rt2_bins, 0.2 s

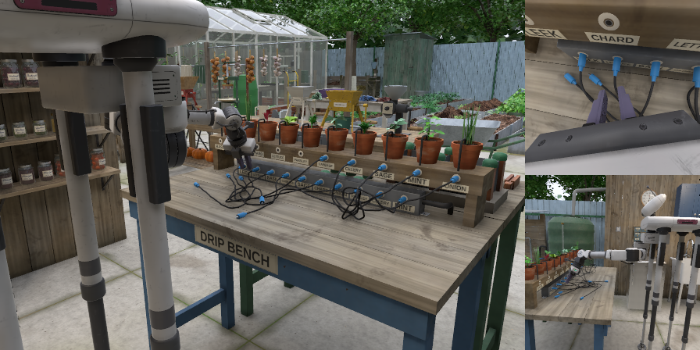R 791 272 75, 48 19 -86, 36 -93 0, 20. Base. Camera -272 -782 438, 71 65 -26, 67 -74 -1

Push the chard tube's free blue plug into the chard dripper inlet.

0 130 144 114 128 128 149 208 128 128 128
